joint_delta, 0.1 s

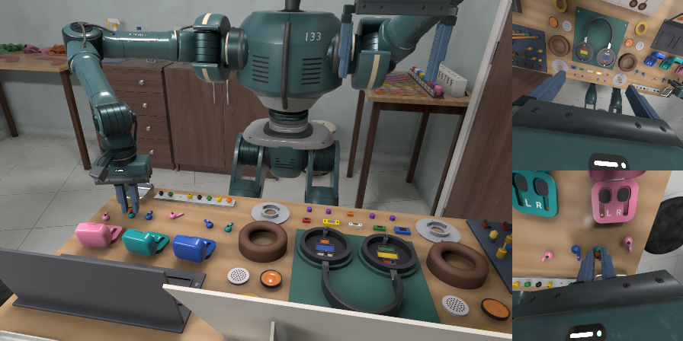R joints 103 61 -122 107 -90 69 -151, 426 -314 828, -1 -1 -100, 26 -96 1, 13. L joints 136 26 -118 73 -50 98 -141, 494 175 1168, 0 0 -100, 0 -100 0, 110. Torso joints 345. Base. Camera 1017 75 1268, -87 -15 -47, -17 99 1

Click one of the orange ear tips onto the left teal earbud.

R505502503503504507499492
